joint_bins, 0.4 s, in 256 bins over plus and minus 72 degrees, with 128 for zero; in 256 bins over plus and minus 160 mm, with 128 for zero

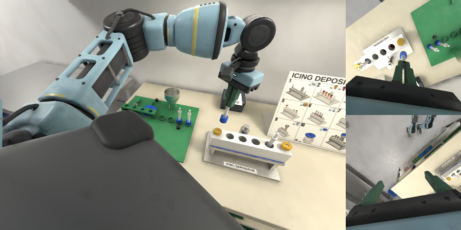R joints 4 131 41 106 -44 98 -141, 349 -314 1304, 0 0 -100, 0 100 0, 110. L joints 126 39 -101 92 105 -92 41, 508 214 1122, 0 1 -100, 19 98 1, 7. Torso joints 482. Base. Head 48 43. Camera 115 62 1410, 49 55 -68, 75 -67 0

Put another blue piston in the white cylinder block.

129 128 128 128 128 129 128 255 126 104 129 112 131 130 139 0 126 128 128 128 128 128
